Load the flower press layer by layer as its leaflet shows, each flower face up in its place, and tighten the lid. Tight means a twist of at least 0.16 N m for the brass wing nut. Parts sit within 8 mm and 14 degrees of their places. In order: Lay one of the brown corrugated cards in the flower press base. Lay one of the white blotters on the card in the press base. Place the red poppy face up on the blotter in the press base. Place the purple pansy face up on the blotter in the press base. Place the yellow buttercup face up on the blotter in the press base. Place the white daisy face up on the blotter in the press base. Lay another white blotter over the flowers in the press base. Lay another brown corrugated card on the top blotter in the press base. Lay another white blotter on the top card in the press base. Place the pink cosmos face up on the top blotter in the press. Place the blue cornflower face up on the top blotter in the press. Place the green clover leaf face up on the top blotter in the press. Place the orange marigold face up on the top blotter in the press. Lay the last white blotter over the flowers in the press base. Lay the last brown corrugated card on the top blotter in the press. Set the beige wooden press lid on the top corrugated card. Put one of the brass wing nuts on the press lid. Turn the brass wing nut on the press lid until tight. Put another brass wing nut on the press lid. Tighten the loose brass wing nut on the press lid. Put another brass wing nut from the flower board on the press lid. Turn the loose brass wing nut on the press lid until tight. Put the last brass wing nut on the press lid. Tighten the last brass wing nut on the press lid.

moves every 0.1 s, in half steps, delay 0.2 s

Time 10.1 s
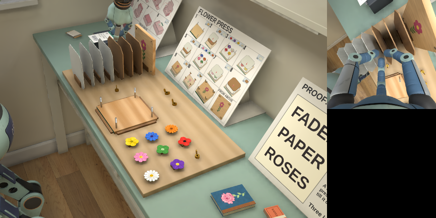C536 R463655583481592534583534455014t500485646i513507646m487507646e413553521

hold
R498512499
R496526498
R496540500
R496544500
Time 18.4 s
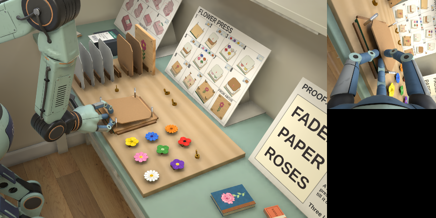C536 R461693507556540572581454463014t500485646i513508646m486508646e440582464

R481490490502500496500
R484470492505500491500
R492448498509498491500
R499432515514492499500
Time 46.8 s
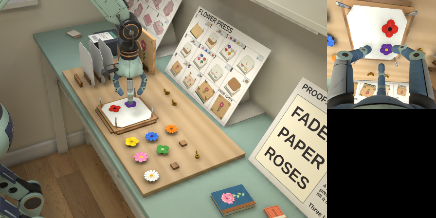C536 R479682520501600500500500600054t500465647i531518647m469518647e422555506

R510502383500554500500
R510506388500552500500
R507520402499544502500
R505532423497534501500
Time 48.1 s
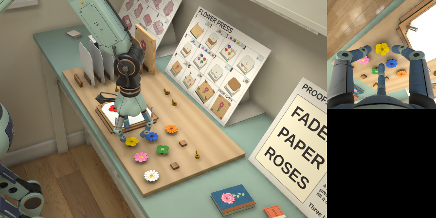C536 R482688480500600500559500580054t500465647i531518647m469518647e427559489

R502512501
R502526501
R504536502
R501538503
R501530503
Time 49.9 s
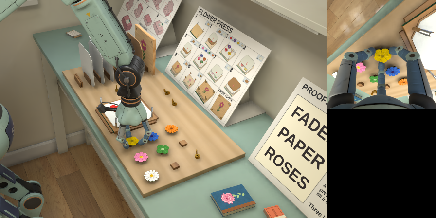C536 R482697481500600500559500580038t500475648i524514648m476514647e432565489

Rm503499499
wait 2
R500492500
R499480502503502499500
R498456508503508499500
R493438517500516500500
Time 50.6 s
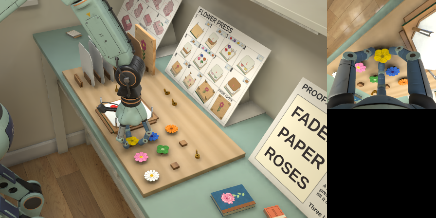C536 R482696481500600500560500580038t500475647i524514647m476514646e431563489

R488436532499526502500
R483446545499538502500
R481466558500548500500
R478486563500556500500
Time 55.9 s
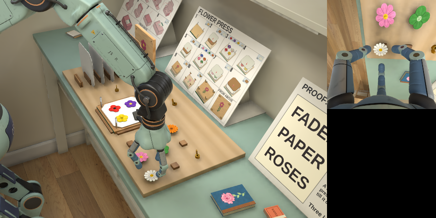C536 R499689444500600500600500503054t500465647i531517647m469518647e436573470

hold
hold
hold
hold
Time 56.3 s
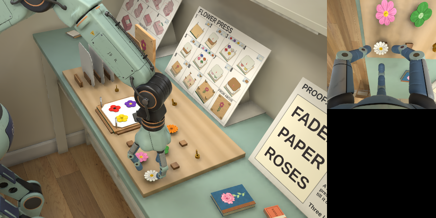C536 R499689444501600500600499502054t500465647i531517647m469518647e436573470

R499510502
R499522502499500502500
R497532501
R497534501
R497526501
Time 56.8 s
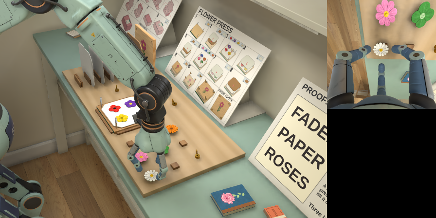C536 R499692444500600500600500503054t500465647i531517647m469518647e437575469

R499514502
R499506502
R500502500
Rt500506500i495497500m504497500
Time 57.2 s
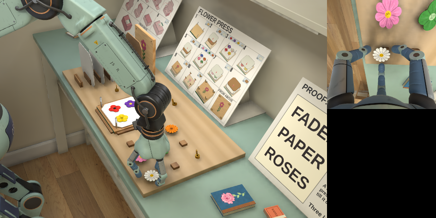C536 R499697445500600500600500503054t500465647i531517647m469518647e438577469

hold
Rt500506500i495497500m504497500
Rt500506500i494497500m505498500
Rt500506500i495497500m505498500
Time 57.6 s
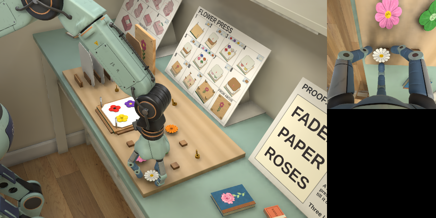C536 R498697445500600500600500502046t500470647i527515647m472516647e438577469

Rt500506500i494497500m505498500
Rt500503499i496498498m503498499
hold
Rt500502498
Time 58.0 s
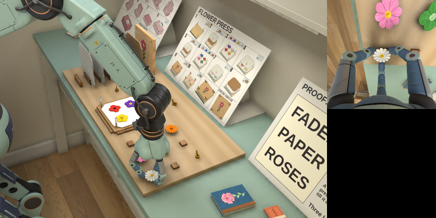C536 R498697445500600500600500502040t500473648i524514648m475515647e438577469

hold
hold
hold
hold
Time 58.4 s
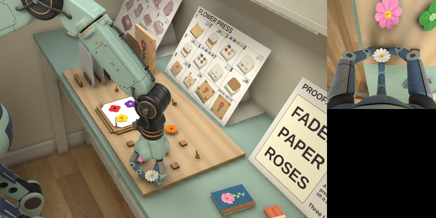C536 R498697445500600500600500502040t500473647i524514647m475515647e438577469

hold
R499492502
R497482510
R493470535500502500500
R488460564500506500500
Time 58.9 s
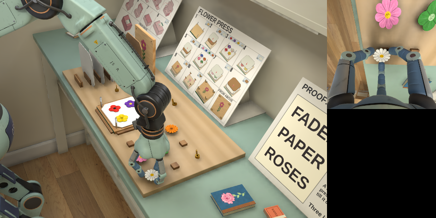C536 R498695445500600500600500502040t500473647i524514647m475515647e437575470

R485456592500508500500
R480456610502510501500
R479462616501510503500
R478468618499510502500
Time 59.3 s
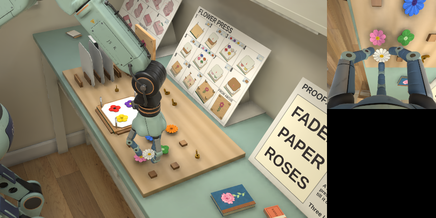C536 R495686464500600500600500497040t500473647i524514647m475515647e432566480

R478480618500510500500
R478490622502510501500
R478496622502510501500
R477502619502510501500
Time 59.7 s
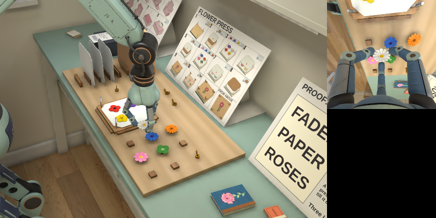C536 R491681490500600499599500489040t500473647i524514647m475515647e427559493

R480512605502508501500
R483524586502508501500
R490528553
R495524527
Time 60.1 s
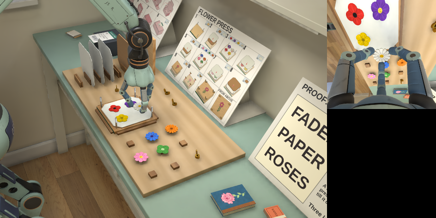C536 R486684513500600499598500482040t500473647i524514647m475515647e426559504

R498512508
R499504502
hold
hold
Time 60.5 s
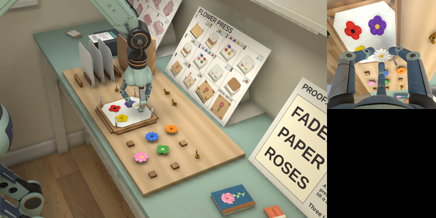C536 R486687517500600500598500482040t500473647i524514647m475515647e428561506

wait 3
R501508498500502500500
R501518498
R501526498500502500500
R500528500
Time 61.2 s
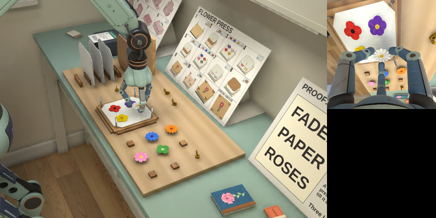C536 R486688516500600500598500481040t500473647i524514647m475515647e429562506

R500520500500502500500
R500512500i498498500
Rt500501500i499499500m501499500
Rt500499500i501501500m499501500
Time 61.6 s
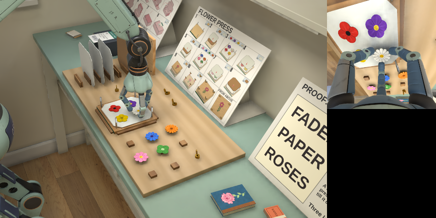C536 R486693516499600500598501480040t500473647i524514647m475515647e431565506

Rt500496500i502502500m497502500
Rt500496500i503502500m496502500
Rm498501500
hold
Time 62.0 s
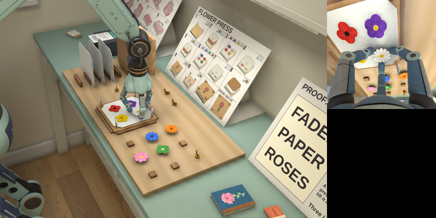C536 R486693516500600500598500480044t500471647i525515647m473516647e431565506

Rm501500500
hold
Ri500500499m501499499
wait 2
R499492502t500513500i490494500m510494500
R494482506
R476466524503504504500t500513499i490494500m510494500
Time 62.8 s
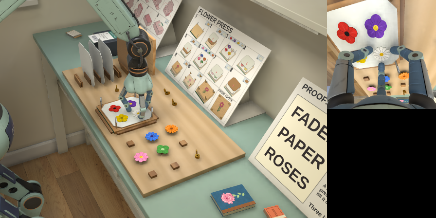C536 R486693516500600500598501480047t500469647i527516646m473516646e430564506

R457454543506510510500i495497500m505497500
R441442559510514512500t500504500i496497500m505498500
R430438567511516513500t500501500m502499500
R427434570513518514500t500502500i497498499m503498499
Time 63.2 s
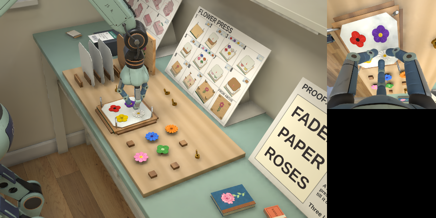C536 R479685523495600503597505475021t500483646i517510647m483510647e423557508

R427430572516518513500t500501500i498499500m502498500
R426430574517518511500t500502499i497498499m503498499
R426432574516518508500t500502499
R425440576516516508500t500500501i499500500m501500500
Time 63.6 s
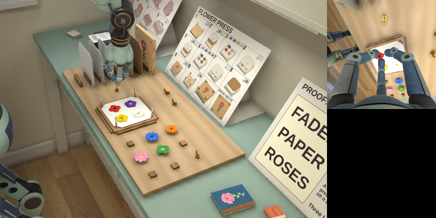C536 R463670539489598514592516464015t500485646i514508646m486508646e410547509

R423448581518514509500t500499501
R423460584517512511500
R428472579514510512500
R445484561510506510500
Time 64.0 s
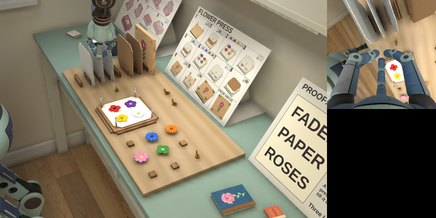C536 R447658556486595527586526456013t500485647i513508646m487507646e398540509

R466494538
R485498519503502504500
hold
R500502500502500501500
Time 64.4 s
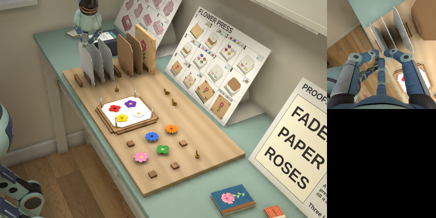C536 R436655568482593533583532454014t500485647i513508646m487507646e395539510

hold
R500500500
hold
hold
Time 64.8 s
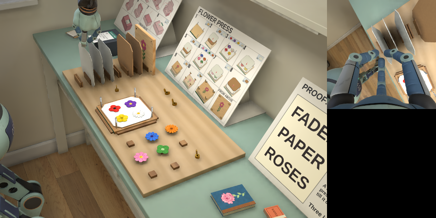C536 R436655568481592534582533454014t500485647i513508646m487507646e395539510

R500512500
R498526499
R498540499
R498544499
R498534499
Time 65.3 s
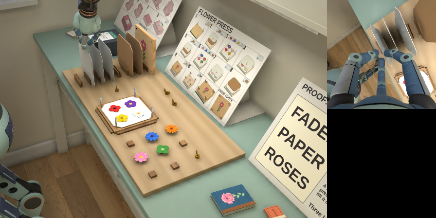C536 R436660568481592534582534454014t500485647i513508646m487508646e397541512

R500520500
R500508500
hold
hold
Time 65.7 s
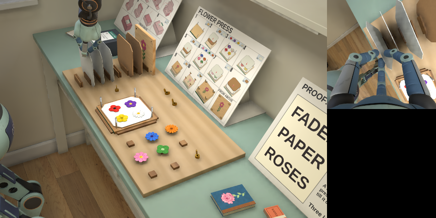C536 R436665568481592534582534454014t500485647i513508646m487508646e400543514

Rt500506500i496497500m504498500
hold
Rt500506500m504498500
Rt500506500i496497500m504497500
Rt500506500i496498500m504497500
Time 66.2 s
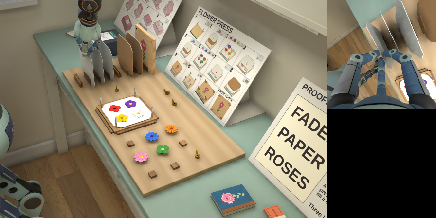C536 R436665568481592534582533454006t500490647i510506647m490506647e400543514

Ri500500499m504497500
Rt500503498i498499498m501499499
Rt500506496i493496496m505497496
Rt500509495i489493494m509495494
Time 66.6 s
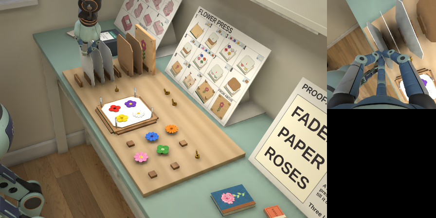C536 R436665568481592534582533454002t500493648i510506647m493504647e400543514

Rt500510495i487492493m511493493
hold
Rt500509495
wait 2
R500490500
R501478498
R504460493
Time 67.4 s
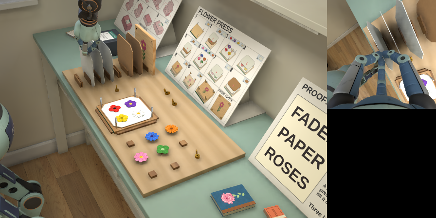C536 R436665568481592534582534454000t500494647i508505647m494504646e400542514

R511446483502500501500
R524444459
R538448434
R548460415
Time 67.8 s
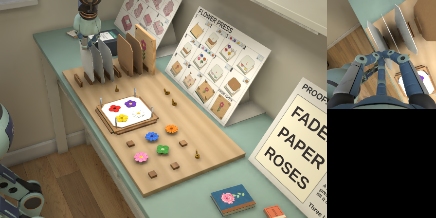C536 R437656565481592534582534455000t500494647i508505647m494504646e395539508

R554476407
R555486402501498498500
R549492404506496494500
R532490410516492486500
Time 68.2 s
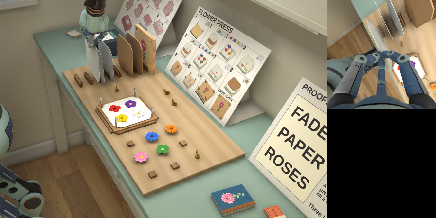C536 R448648547481592535582534455000t500494647i508505647m494504646e395538502

R513490425527488478500
R503496438537484470500
R502506449539484464500
R505518457539486462500
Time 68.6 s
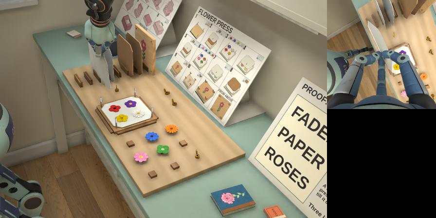C536 R453645529489587548589530466000t500494647i508505647m494504646e393536495

R508528464537488461500
R512540468540490460500
R516550470540496458500
R518560471541504456500
